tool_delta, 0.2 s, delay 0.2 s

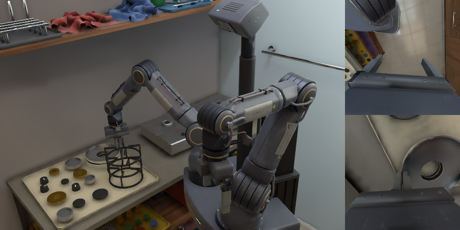R -318 932 1572, 0 100 0, -93 0 -37, 4. L 83 613 771, 0 100 0, 30 0 -95, 110. Base. Camera 1781, -2 44 90, 100 5 0

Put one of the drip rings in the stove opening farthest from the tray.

R497466451500500508497 L500500500500500500500 B500500500
